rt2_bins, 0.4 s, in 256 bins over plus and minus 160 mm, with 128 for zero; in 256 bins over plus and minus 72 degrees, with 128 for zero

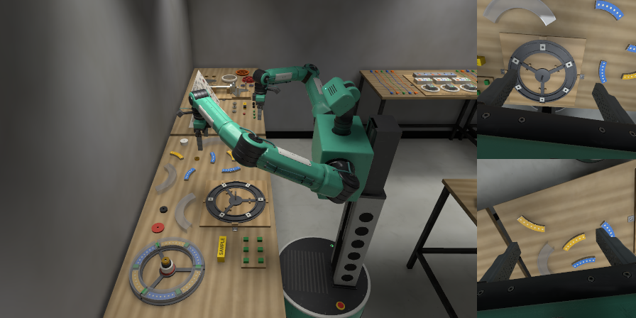R 425 -375 285, 0 0 -100, 0 100 0, 110. L 660 30 337, 0 0 -100, 0 -100 0, 110. Base. Camera 342 1227 1104, 11 -81 -58, -99 -12 -1

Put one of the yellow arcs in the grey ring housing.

0 128 128 128 128 128 128 0 128 128 128 128 128 128 0 195 105 149
